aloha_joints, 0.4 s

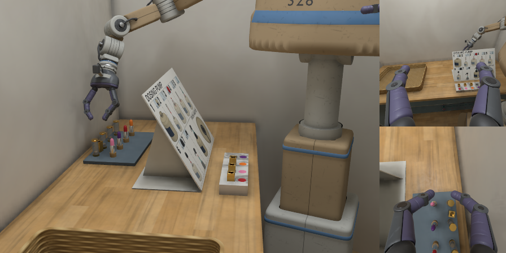R joints -46 62 36 79 -49 10 134, 272 -625 1013, 57 14 -81, 22 -98 -1, 31, tips 0 -24 146, 0 24 146. L joints 9 62 -3 141 -38 14 163, 311 130 1329, 29 -95 -15, -96 -29 -3, 126, tips 0 75 146, 0 -74 147. Torso joints 719. Base. Camera 1201 169 1354, -85 -43 -30, -45 89 -1
[0.157, 1.076, -0.052, 2.459, -0.670, 0.242, 2.847, 1.00, 0.000, 0.075, 0.146, 0.000, -0.074, 0.147, -0.795, 1.081, 0.621, 1.372, -0.847, 0.175, 2.333, 0.25, 0.000, -0.024, 0.146, 0.000, 0.024, 0.146, 0.719, 0.000, 0.000, 0.000]

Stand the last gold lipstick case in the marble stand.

[0.158, 1.076, -0.053, 2.458, -0.670, 0.242, 2.847, 1.00, 0.000, 0.075, 0.146, 0.000, -0.074, 0.147, -0.624, 1.084, 0.354, 1.095, -0.766, 0.200, 2.280, 0.25, 0.000, -0.024, 0.146, 0.000, 0.024, 0.146, 0.719, 0.000, 0.000, 0.000]
